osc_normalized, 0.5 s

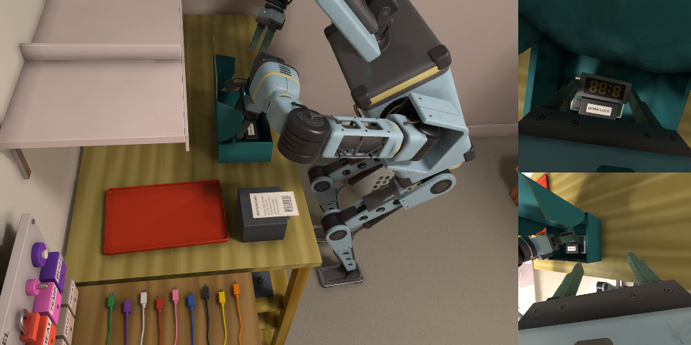R 416 -223 166, 39 45 -81, 19 -89 -41, 80. L 500 14 63, 34 -1 -94, -2 -100 0, 89. Base. Camera 647 980 936, -16 -65 -74, -99 14 9

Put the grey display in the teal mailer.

[0.000, 0.000, 0.000, 0.000, 0.000, 0.000, -0.45, 0.005, 0.003, -0.144, 0.000, 0.000, 0.000, -0.80, 0.000, 0.000, 0.000]
